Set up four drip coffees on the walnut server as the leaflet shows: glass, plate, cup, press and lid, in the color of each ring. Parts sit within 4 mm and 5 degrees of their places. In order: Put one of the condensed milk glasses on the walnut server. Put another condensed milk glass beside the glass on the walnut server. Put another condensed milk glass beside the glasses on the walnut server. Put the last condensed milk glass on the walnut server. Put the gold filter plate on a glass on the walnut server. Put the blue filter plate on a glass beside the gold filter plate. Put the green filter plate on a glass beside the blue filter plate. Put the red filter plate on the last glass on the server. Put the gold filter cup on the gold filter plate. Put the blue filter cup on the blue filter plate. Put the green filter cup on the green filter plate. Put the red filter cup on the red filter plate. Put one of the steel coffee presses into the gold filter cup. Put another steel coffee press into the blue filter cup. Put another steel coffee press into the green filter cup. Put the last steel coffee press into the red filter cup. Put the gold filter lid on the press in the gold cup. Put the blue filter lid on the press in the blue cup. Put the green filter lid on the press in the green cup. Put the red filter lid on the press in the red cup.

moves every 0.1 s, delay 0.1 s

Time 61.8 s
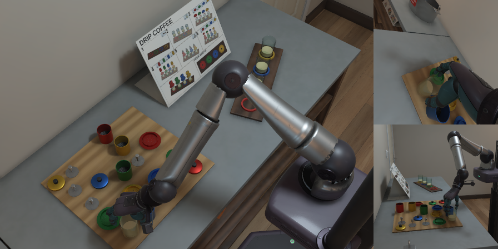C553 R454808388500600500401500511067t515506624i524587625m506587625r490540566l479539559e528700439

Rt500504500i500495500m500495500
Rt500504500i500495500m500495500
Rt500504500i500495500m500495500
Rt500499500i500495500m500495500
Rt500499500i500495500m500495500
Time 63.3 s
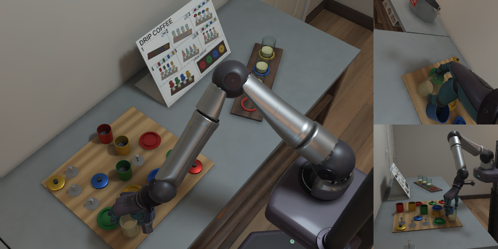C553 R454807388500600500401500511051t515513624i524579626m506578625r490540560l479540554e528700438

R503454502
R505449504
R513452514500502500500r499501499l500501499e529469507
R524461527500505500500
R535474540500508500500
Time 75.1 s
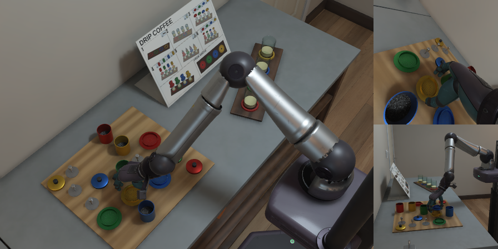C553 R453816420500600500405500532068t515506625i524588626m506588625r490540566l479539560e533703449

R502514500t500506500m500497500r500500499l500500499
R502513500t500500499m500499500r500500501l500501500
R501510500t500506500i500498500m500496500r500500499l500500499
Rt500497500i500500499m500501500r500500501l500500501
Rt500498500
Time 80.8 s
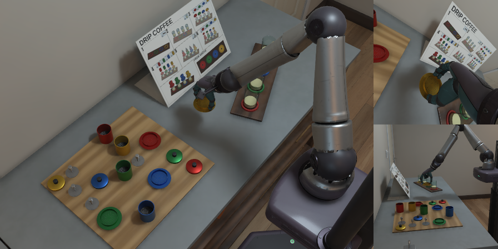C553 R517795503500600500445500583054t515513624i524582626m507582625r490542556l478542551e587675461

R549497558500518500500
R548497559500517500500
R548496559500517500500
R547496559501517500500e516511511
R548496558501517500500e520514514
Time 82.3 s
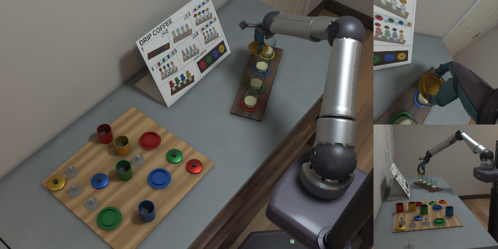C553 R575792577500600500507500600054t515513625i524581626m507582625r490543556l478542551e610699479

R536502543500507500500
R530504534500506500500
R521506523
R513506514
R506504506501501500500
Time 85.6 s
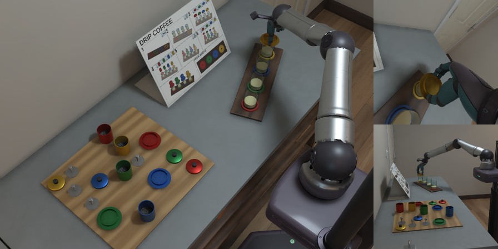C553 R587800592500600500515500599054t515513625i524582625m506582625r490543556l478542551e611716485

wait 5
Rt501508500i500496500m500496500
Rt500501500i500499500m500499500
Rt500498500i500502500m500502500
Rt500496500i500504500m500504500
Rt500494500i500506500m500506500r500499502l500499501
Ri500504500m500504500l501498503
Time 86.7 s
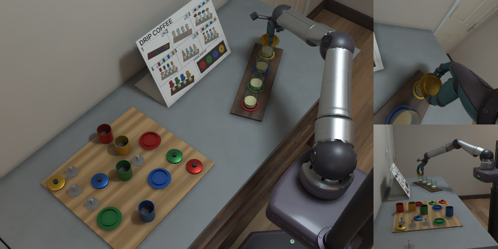C553 R587800592500600500515500599062t514508625i524586625m506586625r490542557l478542551e611716485

Rt501498500r500498506l501497504
Rr500499504l501499505
hold
Rr500500502l500500502
R500498499r500500502l500500502
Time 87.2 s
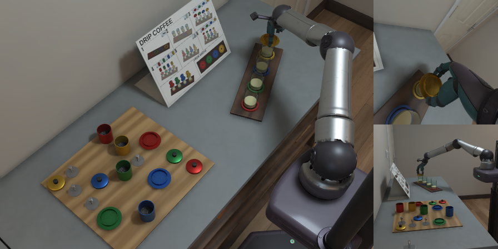C553 R587800592500600500515500599066t515506625i524588625m506588625r490541563l478539558e611716485

Rr500500502
Rr500500502l500500502
R500498498r500500502
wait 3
R500493499
R499487498
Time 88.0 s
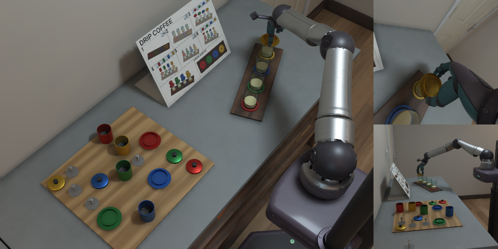C553 R587799592500600500515500599066t515506625i524588625m506588625r490541565l478539560e611716485

R498475496
R494467490500499500500
R485465478500498500500m500499500e505466487
R474470464500496500500
R465479451500494500500
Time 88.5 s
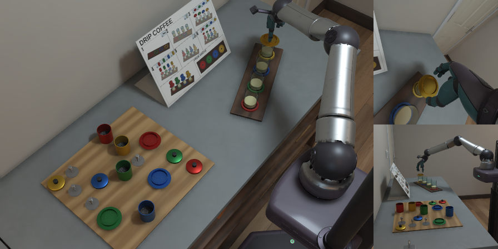C553 R583788587500600500513500599066t515506625i524588625m506587625r490541565l478539560e612705481

R460488444500492500500
R458495440500491500500e491457477
R458500439499490500500e488463478
R457502439499490500500e486467479
R458503439499489500500e483470479
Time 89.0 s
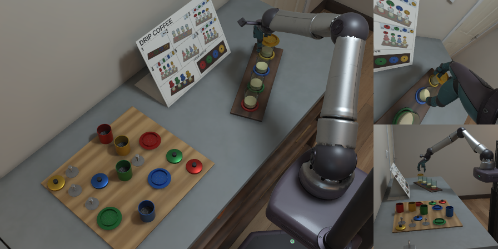C553 R566786564500600501501499600066t515506625i524588625m506587625r490541565l478539560e608687472

R457504439499488500500e481472480
R457504439500488500500e479475480
R457504439500487500500
R457504439500487500500
R457504439499486500500e479482482
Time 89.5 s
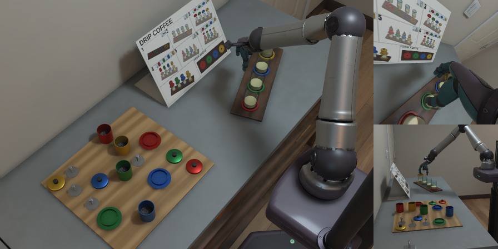C553 R549788540500600501484499599066t515506625i524588625m506587625r490541565l478539560e599677463

R458505439499486500500e480485484
R458505439499486500500e482488486
R458505439499486500500e483490488
R457504439500486500500e484492490
R457505439500486500500
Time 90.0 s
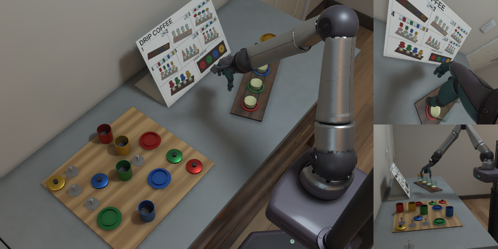C553 R532790516500600500465500594066t515506625i524588625m506587625r490541565l478539560e592671457

R458504440500486500500
R458505440500486500500
R458504440500486500500
R457505440499486501500
R457504440499486501500
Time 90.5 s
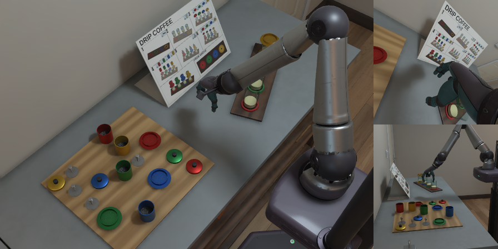C553 R514792492500600501447500585066t515506625i524588625m506587625r490541565l478539560e584671455

R458505440499486500500
R458504440500487500500
R458504440500488500500
R458504440500489500500
R458505440500489500500
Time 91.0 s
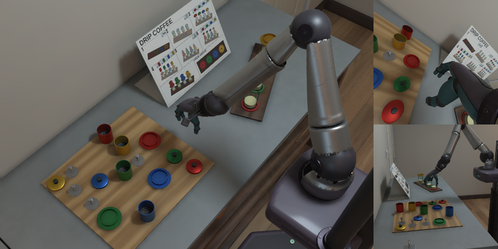C553 R497794468500600500433500574066t515506625i524588625m506587625r490541565l478539560e573673454

R458505440500490500500e464515498
R458506441500490501500
R461508444500491501500
R465511449500493501500
R471513458500495500500
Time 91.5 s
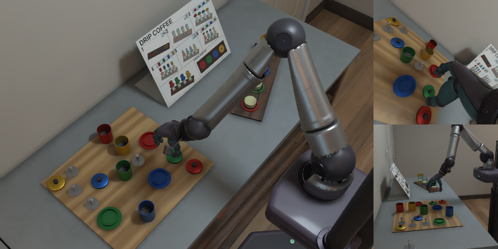C553 R480797445500600500424500565066t515506625i524588625m506587625r490541565l478539560e558680453

R478516468500496500500
R487515480
R494513490
R499508496
hold
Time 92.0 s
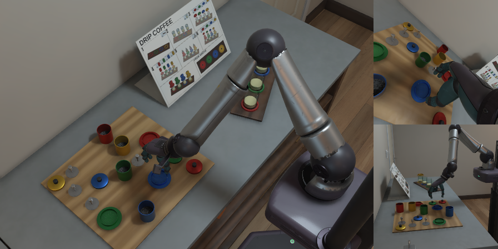C553 R474803436500600500422500562066t515506625i524588625m506587625r490541565l478539560e549686452

hold
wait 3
R502500501
R503500502
hold
hold
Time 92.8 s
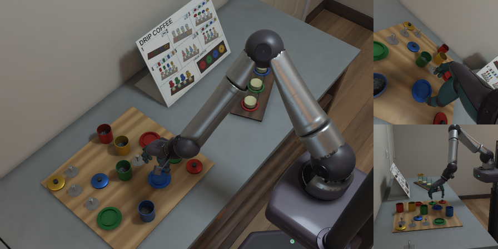C553 R474803436500600500422500562066t515506625i524588625m506587625r490541565l478539560e549686452

hold
hold
R501504500500498500500
R502509500500496500500
R502516500500493500500
R502521500499490500500
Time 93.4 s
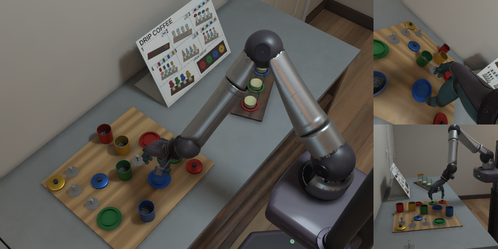C553 R474806436500600500420500559066t515506625i524588625m506587625r490541565l478539560e548688453

R502524499500488500500
R502523500500488500500
R502519499500490501500
R502514500
R502508500
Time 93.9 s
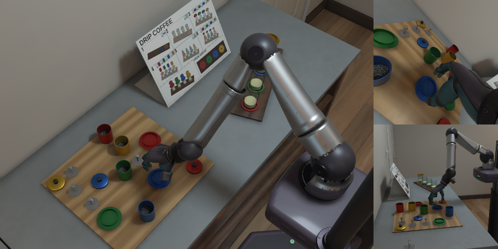C553 R475814436500600500412500547066t515506625i524588625m506587625r490541565l478539560e547694457

R502504500500498500500
R501501500500499500500
hold
hold
R501502500t500499500
R501505500t500504500i500498500m500497500l501500499
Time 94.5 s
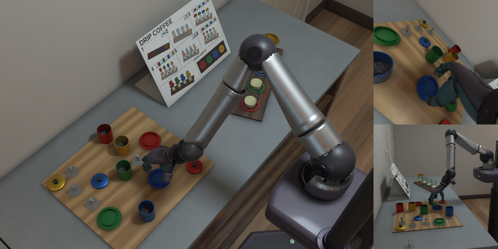C553 R475816436500600500411500546066t515506625i524588625m506587625r490541565l478539560e546695458

R501510500t500499500i499500500m501500500l501500500
R502513500t500504500i500497500m500498500
R502512500t500499500i500499500m500501500
R502509500
R501505500i500501500
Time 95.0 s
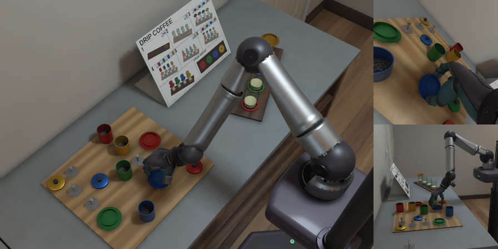C553 R475820436500600500411500546063t515508625i524586625m506586625r490541566l479539560e545699460

hold
hold
hold
Rt500504500i500495500m500495500
R501500500
Ri500495500m500495500
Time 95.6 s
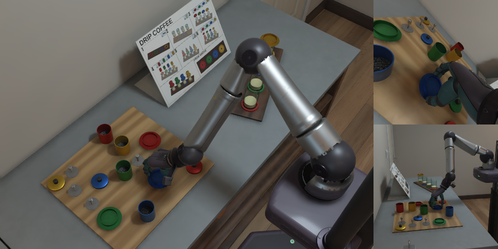C553 R475821436500600500411500546058t515510625i524583625m506583626r490541566l479539560e544700460

Rt500503500i500495500m500495500
Rt500499500i500495500m500498500
R502500500t500501500i500499500
Rt500507499i500499499m500498499r500500499l500500499
Rt501513499i500497500m500496499r500500497l500500497
Rt501514499i499495500m500494499
Rt501514499i499492500m500492499r500500497l501500497
Ri499492499r500500497l501501498
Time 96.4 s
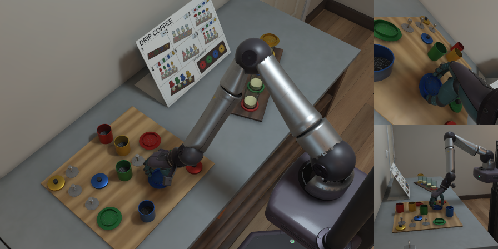C553 R475821436500600500411500546054t515511624i524580626m506581625r490541563l479539557e544700460

Rl501501498
Rt500514499r500500497l500500498
hold
Rr500501497l500500498
R501497500
R502492500
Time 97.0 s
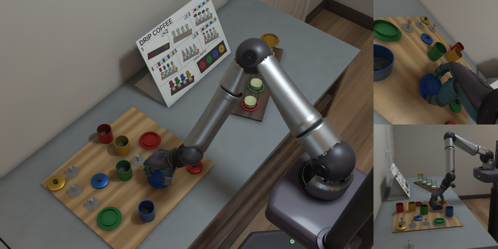C553 R475821436500600500411500546054t515511625i524579625m506580625r490541558l479540553e544700460

R505483505500501500500r500501498l500501499
R511474512500502500500
R520468524500504500500
R530468536500507500500r499501499l500501499
R538472546500510500500
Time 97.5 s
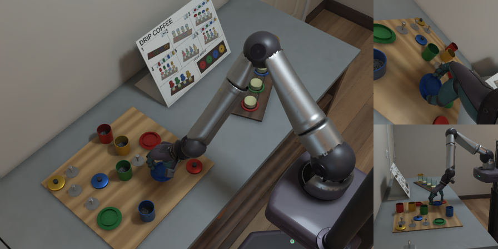C553 R480812442500600500413500549054t515511625i524579625m506580625r490542556l478541551e552691460

R543478552500512500500
R545482555500514500500
R545486556500515500500
R546488556500516500500
R546489555500517500500
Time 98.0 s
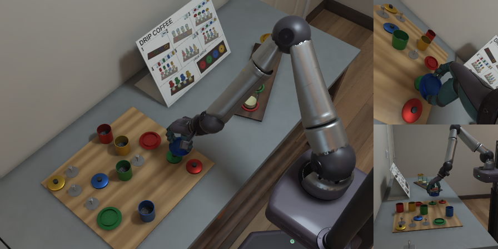C553 R496805464500600500424500565054t515511625i524579625m506580625r490543556l478542551e570682462

R546489556500518500500e532484497
R546489556500519500500
R546489556500520500500
R546489555500520500500
R546489556500521500500
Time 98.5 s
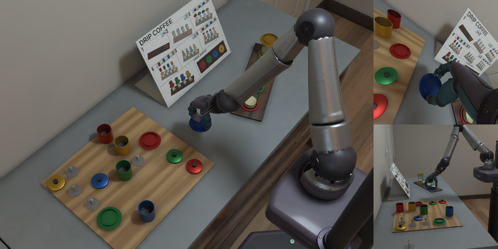C553 R513801485500600500441500581054t515511625i524579625m506580625r490543556l478542551e580677461

R546489556500521500500
R546489556500521500500
R546489556501521500500
R546489555500521500500
R546489555501521499500
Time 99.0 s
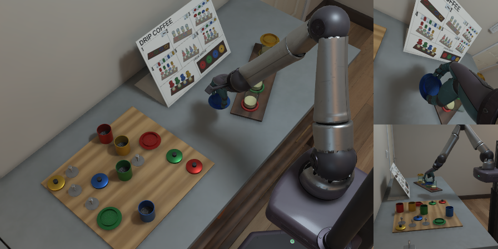C553 R533797510499600500470500595054t515511625i524579625m506580625r490543556l478542551e589673459

R546488555500521499500
R545488555500520500500
R545489556500520500500
R546489556501519500500
R546489555501518500500e517513514
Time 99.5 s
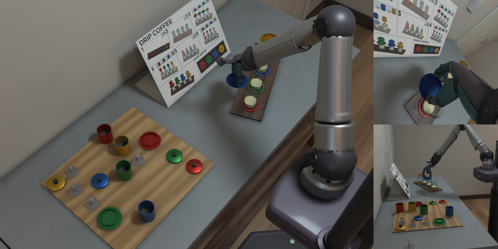C553 R550792533500600499498500600054t515511625i524579625m506580625r490543556l478542551e593675461

R546489555501517500500e520516516
R546490555500516500500e521519518
R546492555500515500500e520522520
R544495553500513500500e518525521
R542499550501512500500e516527521
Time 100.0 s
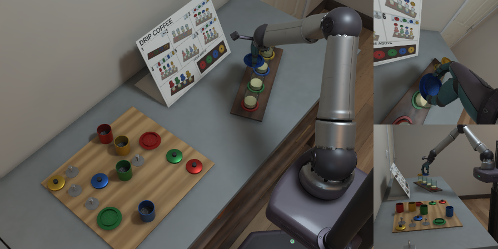C553 R569789556500600499520501598054t515511625i524579625m506580625r490543556l478542551e601682468

R535505542501509500500
R526513531501506500500
R516517519
R509516509500502499500
R504511503
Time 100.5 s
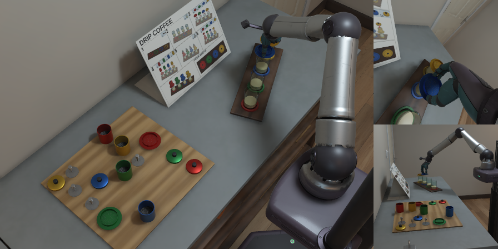C553 R579794569500600500528501596054t515511625i524579625m506580625r490543556l478542551e604691475

R501506499
R500502499501500500500
hold
hold
hold
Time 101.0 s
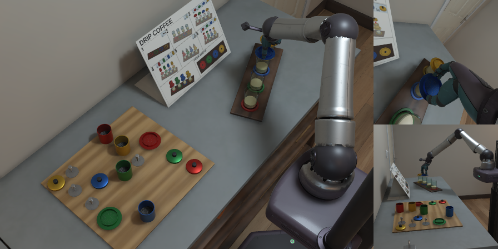C553 R579796569500600500529500596054t515511625i524579625m506580625r490543556l478542551e604692476

hold
hold
R499498498
R499498497
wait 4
R500500499
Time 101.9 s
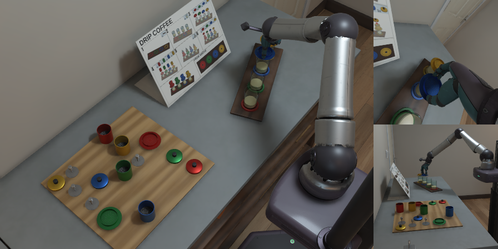C553 R578795569500600500529500596054t515511625i524579625m506580625r490543556l478542551e603692475

R500502499
R500504499
R500504499
R500505499
R500505498
R500505498
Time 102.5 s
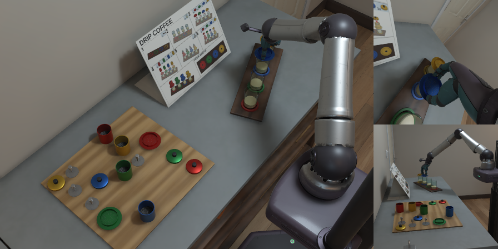C553 R578797569500600500528500596054t515511625i524579625m506580625r490543556l478542551e603693476

R500505498
R501505499
R501504499
hold
hold
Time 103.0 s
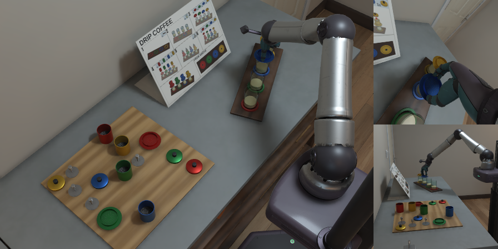C553 R578800569500600500529500596054t515511625i524579625m506580625r490543556l478542551e602694477

hold
Rt501511499i500495500m500494499
Rt500504500i500498500m500498500
Rt500499500i500501500m500501500
Rt500497500i500503500m500503500
Rt500495500i500505500m500505500
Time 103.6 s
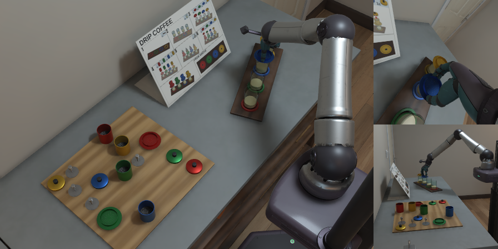C553 R578800569500600500529500596055t515510625i524580626m506580626r490543556l478542551e602694477

Rt500495500i500507500m500507500r500499502l500499501
Rt500498500m500505500r500498506l501498505
Rr500499505l500499504
R500496499t500501500r500499503l501498504
R500490498r501498503l501498503
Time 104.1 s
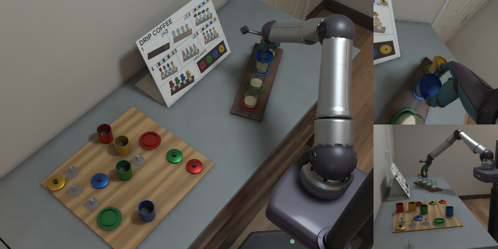C553 R578800569500600500529500596067t515505625i524587626m506588626r490541560l478540555e602694477

R499480497r501498504l501499503
R496470494r500499503e507484489
R488466484500498500500
R476469470500495500500r500501501l500500501
R464478457500492500500r500501501l500500501
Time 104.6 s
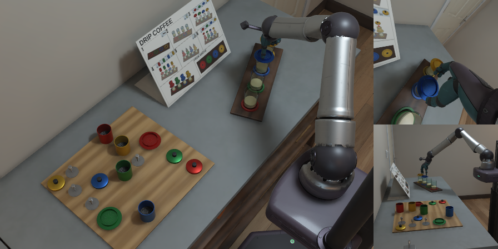C553 R576791566500600500528500596067t515506625i524588626m506588625r490539565l479539558e603687472

R456488448500490500500r500501501e484470476
R453496444500489500500e482474478
R452502442500488500500e481478479
R452505441499486500500
R451507441499485500500
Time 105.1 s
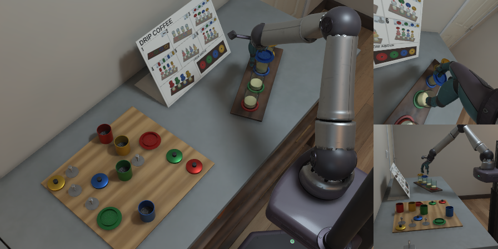C553 R559787546500600501514499599067t515506625i524588626m506588625r490540566l478539559e596676463

R452507441499484500500
R451507441500484500500e480489486
R452508441500483500500
R451508441500482501500
R452508442499481501500
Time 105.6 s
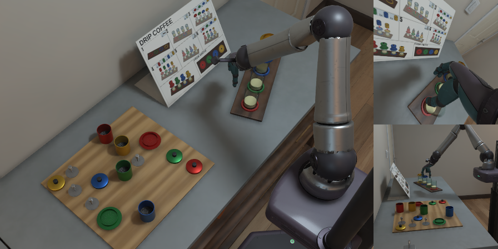C553 R539790522500600501491499600067t515506625i524588626m506588625r490540566l478539559e587671457

R451508442499481500500
R452508442499481500500
R452509442500480500500e482503499
R452508442500480500500e482505501
R452508441500480500500
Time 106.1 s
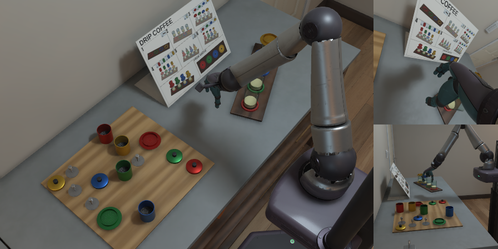C553 R519794499500600500465500594067t515506625i524588626m506588625r490540566l478539559e580671455

R452508441500480500500
R452508442500480501500
R452508442500479501500
R452508442499479501500
R452508442499480500500
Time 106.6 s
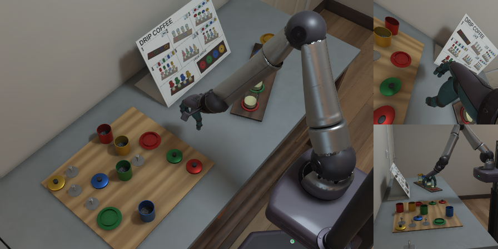C553 R501797478500600500442500582067t515506625i524588626m506588625r490540566l479539559e572674455

R452508442500480500500
R452507443500481500500
R452507442500481501500
R452507443500481501500
R452508442500481500500
